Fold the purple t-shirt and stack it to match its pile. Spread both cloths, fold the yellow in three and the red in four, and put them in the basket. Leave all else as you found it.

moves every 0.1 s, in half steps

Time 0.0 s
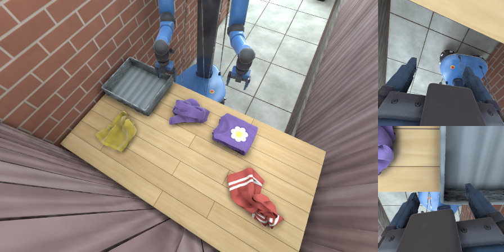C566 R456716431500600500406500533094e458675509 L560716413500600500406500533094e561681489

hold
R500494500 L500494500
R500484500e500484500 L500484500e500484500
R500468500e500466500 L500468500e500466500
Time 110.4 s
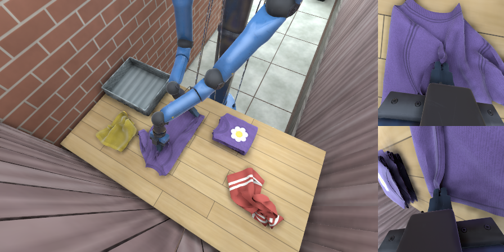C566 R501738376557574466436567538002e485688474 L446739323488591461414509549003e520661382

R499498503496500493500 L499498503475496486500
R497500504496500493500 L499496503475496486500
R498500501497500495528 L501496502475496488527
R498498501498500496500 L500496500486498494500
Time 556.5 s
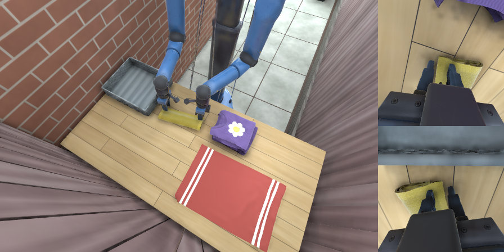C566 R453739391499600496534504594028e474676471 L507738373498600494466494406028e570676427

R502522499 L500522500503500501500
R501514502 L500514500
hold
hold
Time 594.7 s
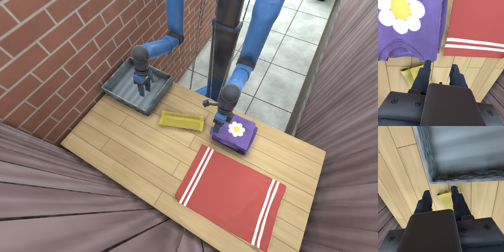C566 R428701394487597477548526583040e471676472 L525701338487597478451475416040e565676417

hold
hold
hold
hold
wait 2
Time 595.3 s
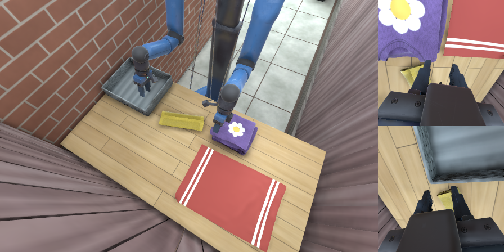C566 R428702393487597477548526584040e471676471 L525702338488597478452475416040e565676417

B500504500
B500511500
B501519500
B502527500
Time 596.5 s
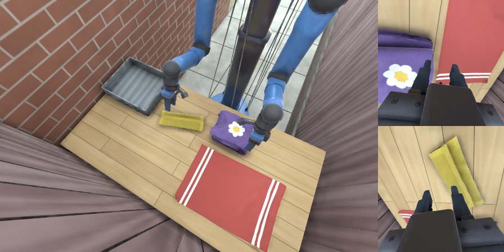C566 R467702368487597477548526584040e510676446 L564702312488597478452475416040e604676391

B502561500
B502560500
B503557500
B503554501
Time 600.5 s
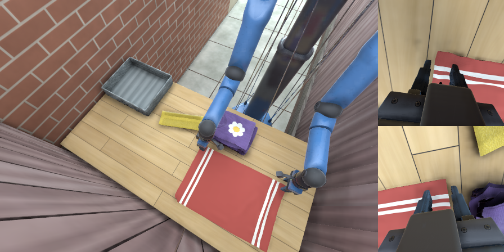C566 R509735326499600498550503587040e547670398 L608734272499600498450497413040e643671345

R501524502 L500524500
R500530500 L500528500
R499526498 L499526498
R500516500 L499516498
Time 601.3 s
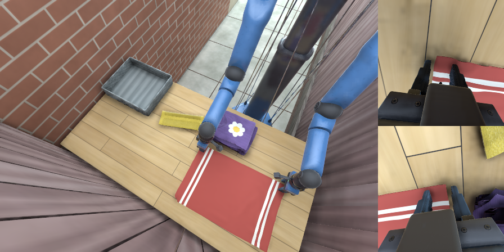C566 R509741326499600498550503586040e547670397 L608741272499600498450497413040e643671345

R500502500 L500504500
R500504500 L500506500
R500504500 L500506500
R500504500 L500506500
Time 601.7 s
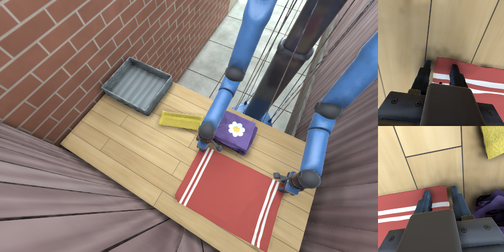C566 R509742326499600498550503586040e547670397 L608742272499600498450498413040e643671345

L500506500
R500502500 L500506500
R500504500
hold
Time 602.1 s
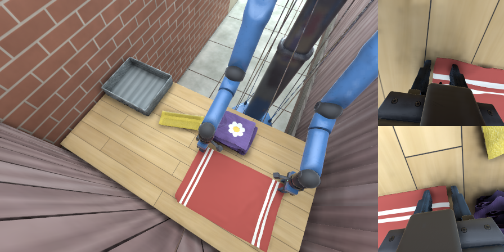C566 R509742326499600497550503586040e547670397 L608742272498600497450497413040e643671344

R502506499
hold
R500506500
R500506500500500500492 L500506500502502499492
hold
R500506500502500499500 L500506500500500500500
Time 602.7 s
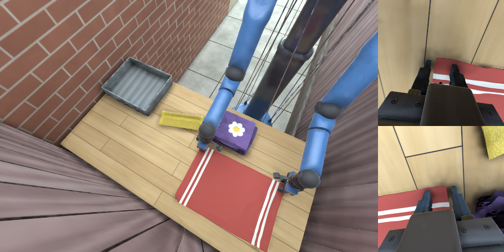C566 R509742326498600497550503586040e547670397 L608742272499600498450497414039e643671344

hold
hold
L501508502
R501508502
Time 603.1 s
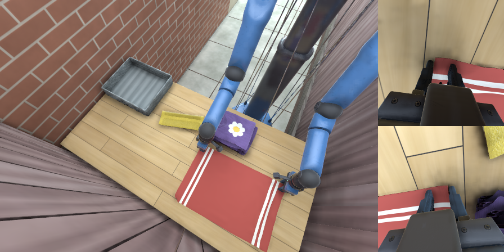C566 R509742326498600497550503586032e547670397 L608742272498600497450496414032e643671344

R501508502502500499497
R501506502502500499490 L501506502
hold
R501508502 L501508502502500499490
L501508502502500499490
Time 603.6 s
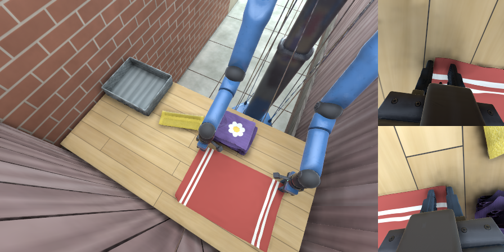C566 R509742326498600497550503586023e547670397 L608742272498600497450497414032e643671344

L501508502502500499490
hold
hold
hold
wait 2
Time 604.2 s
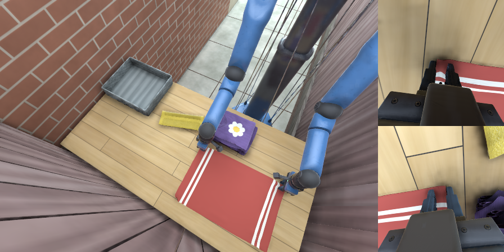C566 R509742326498600497550503586023e547670397 L608742271498600497450496414022e643671344

L502508504
hold
R501508502502500499490 L502508504502500499491
R501508502502500499490
R501508502500500500490
hold
R501508502502500499500
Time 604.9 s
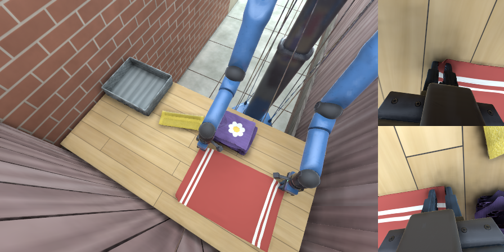C566 R509742326498600497550504586015e547670397 L608742271498600496450496414014e643671344

hold
R500506500502500499493 L502508504504500498493
R500508500502500499493 L502508504504500498493
hold
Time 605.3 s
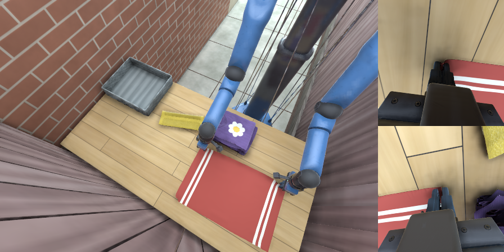C566 R509742326498600497550503586007e547670396 L608742272499600497450497414006e643671344

R503510501
hold
R501508502
hold
R501508502500500500495
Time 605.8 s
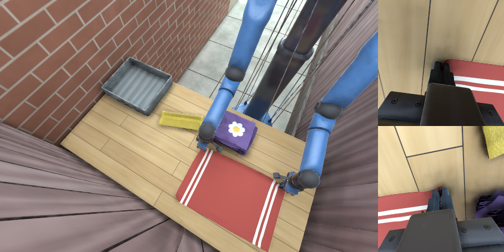C566 R509742326498600498550503586006e547670396 L608742272499600497450497414006e643671344

R503508501
hold
hold
hold
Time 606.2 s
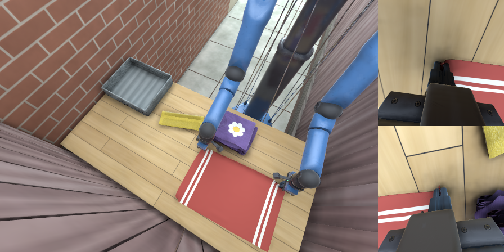C566 R509742326498600497550504586002e547670397 L608742272499600497450497414006e643671344

R501508502
hold
hold
R501510502
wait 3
R501508502
hold
hold
R501510502
hold
hold
R501508502
hold
hold
R501510502
hold
hold
R501508502
hold
R501510502
hold
hold
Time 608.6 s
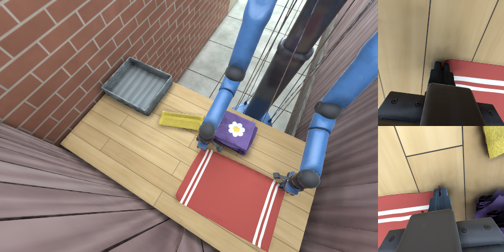C566 R509742326498600497550504586002e547670397 L608742272499600497450497414006e642671344

R501508502
hold
hold
R501510502
hold
hold
R501508502
hold
R501510502
hold
hold
R501508502
hold
hold
R501510502
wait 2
R501508502 L500504500
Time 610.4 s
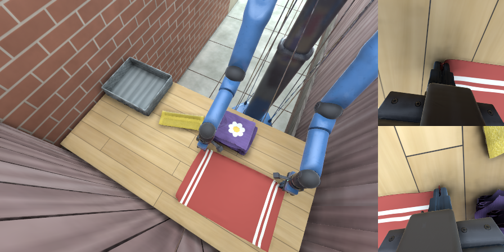C566 R509742326498600497550504586002e547670397 L608742272499600497450497414006e642671344

R501504502504500498500 L501502502
R501502502 L500500500501500502500
R499498503 L500494500
R500484504 L501480502500500500495
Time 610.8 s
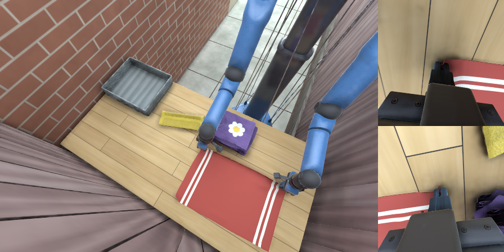C566 R509741326499600498550502586002e547670396 L608741272498600498450497414004e643671345

R503468505 L501466502498500501500
R503460505498500501500 L501460502
R503458505 L502460504498500501500
R502460504498500501500 L501460502
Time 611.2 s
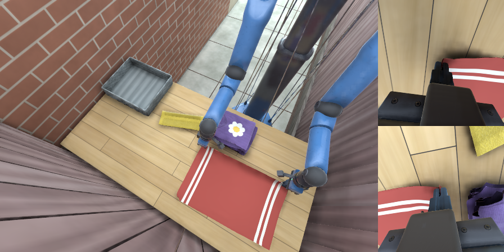C566 R510734327498600497550503586002e548671399 L608733272497600497450496414002e644672346

R502464504498500501500 L501464502498500501500
R501478502 L500478500
hold
hold
R500500500
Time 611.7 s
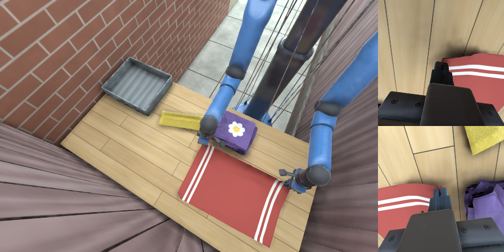C566 R510729327498600497550504586002e549671400 L608729272497600496450495414002e644672347

hold
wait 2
R500502500 L501500497
hold
hold
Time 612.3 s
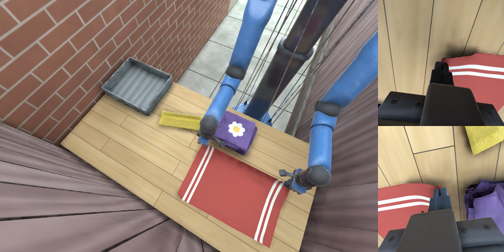C566 R510729327498600497550504586002e549671400 L608729272497600496450495414002e644672347

hold
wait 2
R502474504495500503500 L502476504495500503500
R505450509491500505500 L504452507490500503500
R507442512489500506500 L505444509490500503500
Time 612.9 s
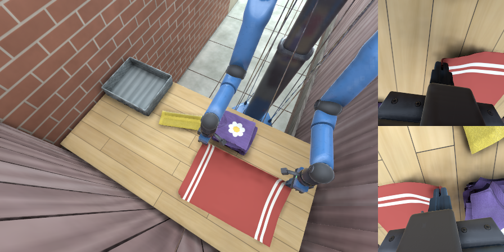C566 R510724328496600493550508586002e550672402 L608724272496600492450491414002e645673349

R507442512489500506500 L505444509491500505500
R507444512489500506500 L505444509491500505500
R505444509489500506500 L504444507489500506500
R504442507489500506500 L503442505488500507500
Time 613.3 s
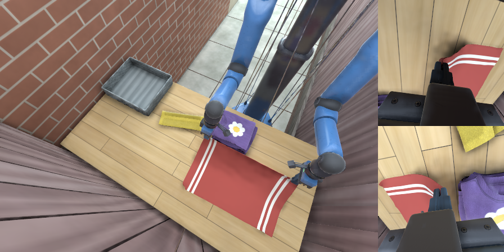C566 R512711330492598485549517585002e553674408 L609711274492598485451483415002e647674353

R503440505488500507500 L503442505488500507500
R504440507486500508500 L503440505486500508500
R504440507484500509500 L503440505484500509500
R504440507486500508500 L503440505486500508500
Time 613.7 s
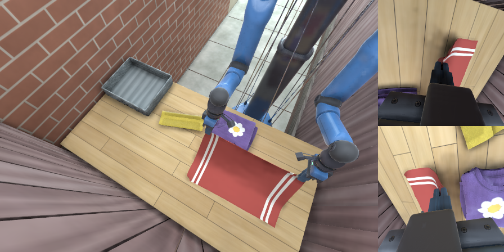C566 R512699331487596476548528583002e555675411 L610699275487596476452472417002e649675357

R503444505489500508500 L502444504488500507500
R501466502492500507500 L501466502491500505500
hold
hold
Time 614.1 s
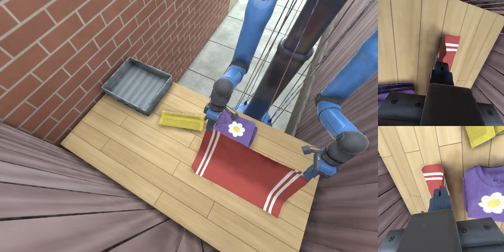C566 R513690332482593469547536581002e555675412 L610690276482593468453464419002e649675358

hold
hold
hold
hold
hold
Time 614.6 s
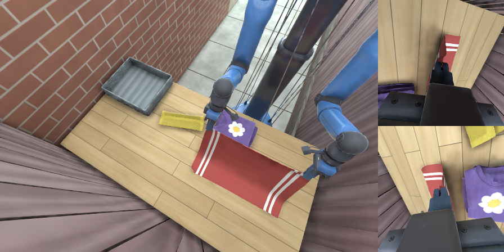C566 R513690332482593469547536581002e555675412 L610690276482593469453464419002e649675358

hold
R500504500 L500504500
R500518500e501518502 L500518500e500518500
R501536502e501536502 L500536500e500536500
R500546500e502544504 L500546500e501544502
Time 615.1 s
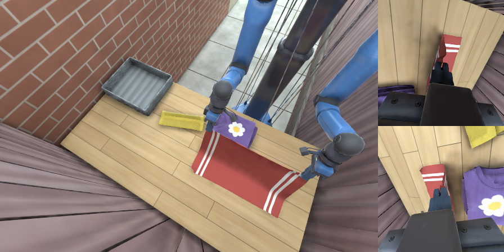C566 R513695332482593469547536581002e556679413 L610695276482593469453464419002e649679358

R499548498e502542504 L500548500e502542504
R500544500e501542502 L500544500e501542502
R499534503e499542498 L502534499e499542498
R499520503e497534495 L502518499e496534493
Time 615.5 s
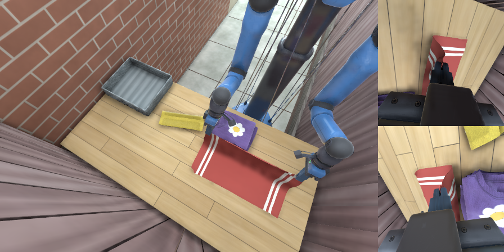C566 R513704332482593469547536581002e556688413 L610704276482593469453464419002e650688358

R500506500 L500506500
hold
hold
L501500502
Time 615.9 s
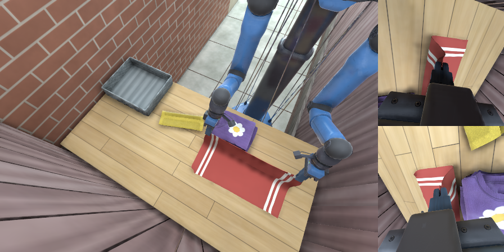C566 R513705332482593469547536581002e555690412 L610705276482593469453464419002e649690357

hold
hold
hold
R500502496504502498500 L500502496504500498500
